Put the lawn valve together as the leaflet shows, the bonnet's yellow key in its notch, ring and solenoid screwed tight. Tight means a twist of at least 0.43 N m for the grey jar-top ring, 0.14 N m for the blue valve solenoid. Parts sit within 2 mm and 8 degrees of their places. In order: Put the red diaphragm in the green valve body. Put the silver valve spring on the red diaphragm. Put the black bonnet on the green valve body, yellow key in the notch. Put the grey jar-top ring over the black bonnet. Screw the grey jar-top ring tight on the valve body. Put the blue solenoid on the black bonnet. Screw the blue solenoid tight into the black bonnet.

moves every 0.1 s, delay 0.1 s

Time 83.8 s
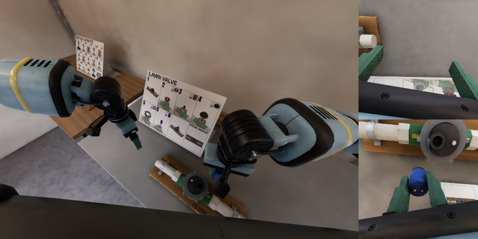C548 R524599279500600500404500527027e598551286 L450603314500600500430500572107e384520285 E505548

R474500486
R486500492
hold
hold
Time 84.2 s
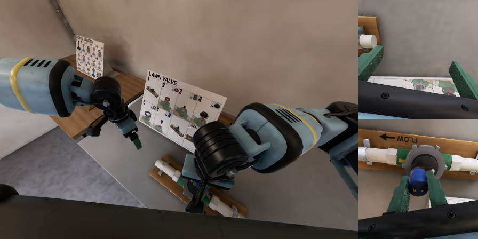C548 R515599273501600500403501526027e590552289 L450603314500600500430500572107e384520285 E505548

hold
hold
R502506502
R504512504
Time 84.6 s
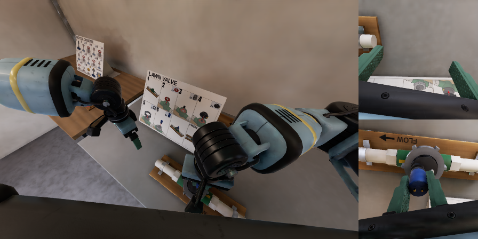C548 R515599273500600500403500526027e590552289 L450603314500600500430500572107e384520285 E505548

R504513503
R502510501500504500500
R500505501501523500500e501502499
R500501500501543500500e500503499
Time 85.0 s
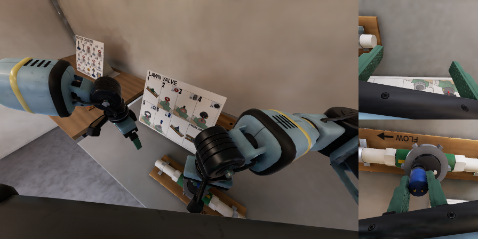C548 R516604275500600500404500528027e592555288 L450603314500600500430500572107e384520285 E505548

R500500501500552500500
R500500501500551499500
R500500500500532499500
R500500500500512499500
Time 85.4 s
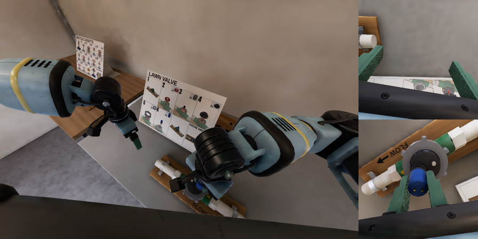C548 R516604275500600500444500583027e592557288 L450603314500600500430500572107e384520285 E505548

hold
hold
R501498500
R501496500
hold
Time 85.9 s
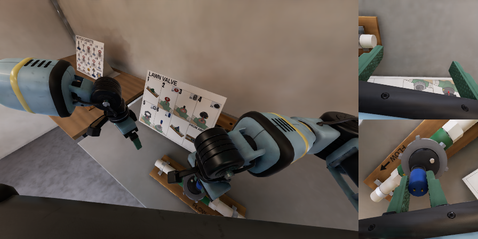C548 R516604275500600500453500589027e592558288 L450603314500600500430500572107e384520285 E505548

hold
R500498500
R500500500500503499500
R500500500500521499500e499499501
R500501500500541499500
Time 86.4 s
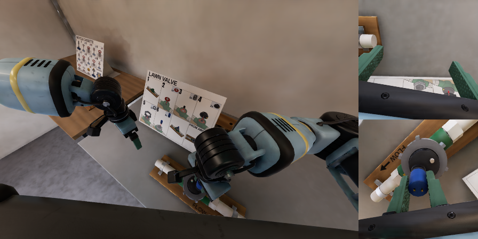C548 R516604275500600500459500591027e592558288 L450603314500600500430500572107e384520285 E505548

R500501500500550498500
R500501500500552498500
R500501500499552499500
R500501500499552499500e499505499
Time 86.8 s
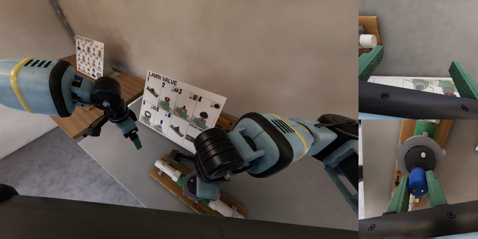C548 R516604275500600501531500595027e591561287 L450603314500600500430500572107e384520285 E505548

R500501499499552499500e500492502
R500501499499553499500e501490503
R500501499499552499500
R500501499499552499500
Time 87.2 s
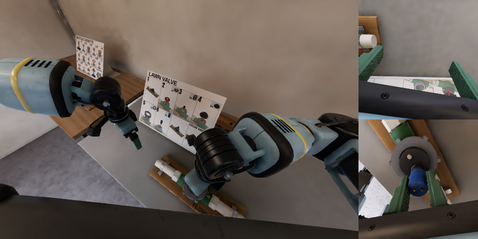C548 R516604275500600501585500553027e592559288 L450603314500600500430500572107e384520285 E505548

R500501499499552499500
R499501499499552499500e499504500
R499501499499553499500e501490503
R499501499499553499500
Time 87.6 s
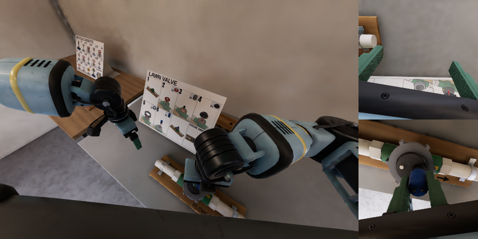C548 R516604275500600501598500478027e591561287 L450603314500600500430500572107e384520285 E505548

R499501499499552500500
R499501499499548500500
R499501500499530500500e500503499 L500500500
R499500500499511500500
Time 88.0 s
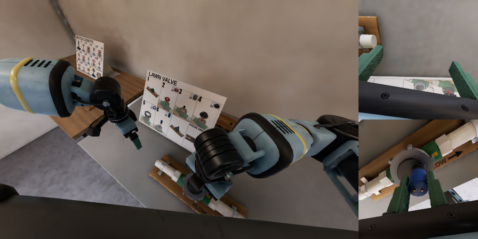C548 R516604275501600501555500417027e591561287 L450603314500600500430500572107e384520285 E505548

hold
hold
R499501500499500501515
R499501500499500501513
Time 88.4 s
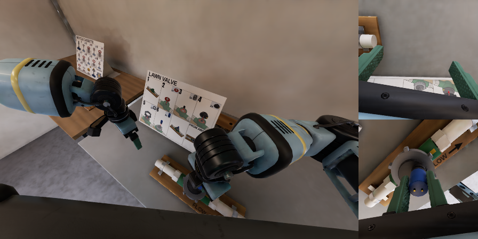C548 R516605275501600501546500411027e591560287 L450603314500600500430500572107e384520286 E505548

R499500500499499500500
hold
R500500500500496500500
R500500500500477500500
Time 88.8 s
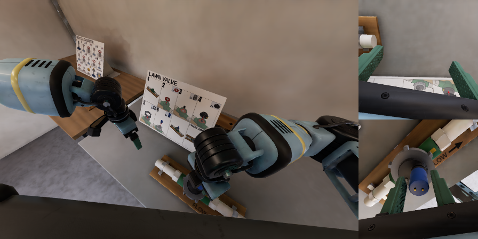C548 R516605275500600500547500412040e591561287 L450603314500600500430500572107e384520286 E505548

R500500500500457500500
R500500500500447500500
R500500499500445501500
R500500500500445501500e501491502
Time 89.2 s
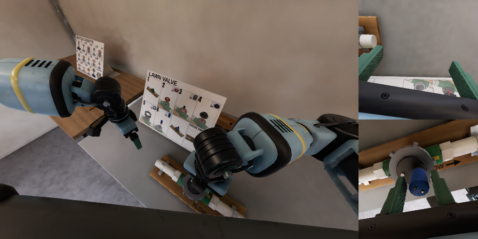C548 R516605275501600500585500448040e591559288 L450603314500600500430500572107e384520286 E505548

R501500500500445500500
R500500500500446500500
R500499500500446501500
R500500500500445501500
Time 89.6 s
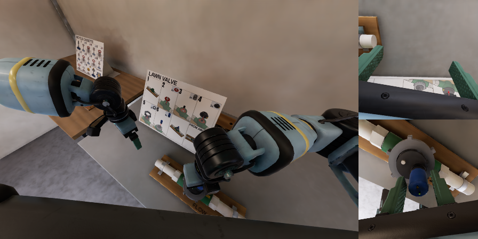C548 R516604275500600500596500527040e592556288 L450602314500600500430500572107e384520285 E505548

R500500500500445500500e500492501
R500500500500445500500
R500500500500446501500
R500501500500446501500
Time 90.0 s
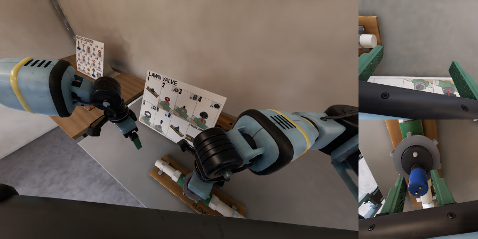C548 R516605275500600500536500593040e592553289 L450603314500600500430500572107e384520286 E505548

R500500500500445500500e500491502
R500500500500445500500
R500499500500445500500
R500500500500445501500
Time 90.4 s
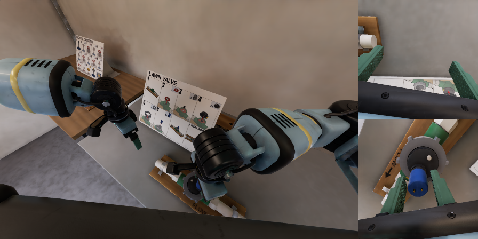C548 R516604275500600500466500594040e592550289 L450603314500600500430500572107e384520285 E505548

R500500500500446501500
R501500500500446500500
R500500500500445500500
R500500500500445500500e499493501
